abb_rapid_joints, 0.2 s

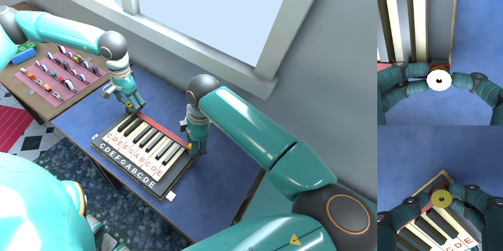R joints 117 65 -82 113 99 -83 -160, 467 -132 76, 0 2 -100, -60 -80 -2, 25, tips 0 -22 145, 12 20 147, -12 20 147. L joints 104 64 -68 113 -86 89 163, 464 136 58, -1 -3 -100, 1 100 -3, 25, tips 0 21 129, 12 -20 130, -12 -21 130. Torso joints 377. Base. Camera 188 -275 619, 50 29 -82, 59 -81 7
T_ROB_R: MoveAbsJ [117.4,65.4,-81.6,113.2,99.2,-82.5,-159.9], vmax, fine, tool0;
T_ROB_R: g_MoveTo 25.0;
T_ROB_R: Set_thumb [0.0,-22.0,145.2];
T_ROB_R: Set_index [11.5,19.8,146.7];
T_ROB_R: Set_middle [-11.5,20.3,146.7];
T_ROB_L: MoveAbsJ [104.4,63.6,-68.0,113.3,-86.4,89.4,162.8], vmax, fine, tool0;
T_ROB_L: g_MoveTo 25.0;
T_ROB_L: Set_thumb [0.0,21.2,129.5];
T_ROB_L: Set_index [11.5,-20.4,130.2];
T_ROB_L: Set_middle [-11.5,-21.3,130.1];
Set_torso [377.1];
Set_base [0.0,0.0,0.0];

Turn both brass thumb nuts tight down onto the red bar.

T_ROB_R: MoveAbsJ [117.1,65.3,-81.3,113.2,99.1,-82.7,-162.4], vmax, fine, tool0;
T_ROB_R: g_MoveTo 18.7;
T_ROB_R: Set_thumb [0.0,-18.0,145.2];
T_ROB_R: Set_index [11.5,16.3,146.7];
T_ROB_R: Set_middle [-11.5,19.3,146.7];
T_ROB_L: MoveAbsJ [104.3,63.6,-67.9,113.3,-86.4,89.3,165.3], vmax, fine, tool0;
T_ROB_L: g_MoveTo 22.5;
T_ROB_L: Set_thumb [0.0,24.2,129.5];
T_ROB_L: Set_index [11.5,-16.8,130.3];
T_ROB_L: Set_middle [-11.5,-17.3,130.1];
